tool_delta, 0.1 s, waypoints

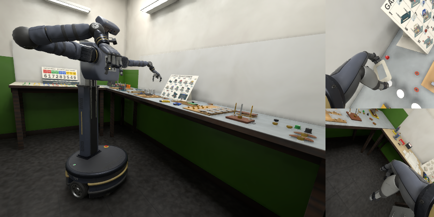R -245 -13 766, 0 100 0, 89 0 -47, 61, tips 15 -6 125, 15 97 126, 6 43 74, -10 41 66, -21 39 60. L -77 28 1956, -1 100 0, -98 -1 -17, 72, tips 15 -5 125, 24 -92 125, 6 -92 125, -10 -43 56, -22 -42 51. Base. Camera 1025, 2 19 98, 100 -8 0

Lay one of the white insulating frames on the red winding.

R500500500500501500501t499500500i500503499m500500500r500500500l500500500 L500500499500500500485t500495500i500504501m500503500r500500500l501501501 B500500503
